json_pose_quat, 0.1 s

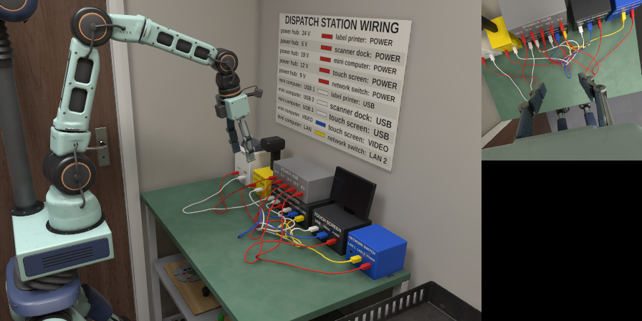R 525 -22 296, 23 0 -97, 0 -100 0, 80. Base. Camera -78 -1112 730, 45 82 -35, 88 -48 1
{"arm": {"position": [0.525, -0.022, 0.296], "rotation": [0.000, -0.993, 0.002, -0.114], "gripper": 0.080}, "base": [0.000, 0.000, 0.000]}

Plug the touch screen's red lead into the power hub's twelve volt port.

{"arm": {"position": [0.480, -0.022, 0.312], "rotation": [-0.002, -0.996, 0.002, -0.090]}}
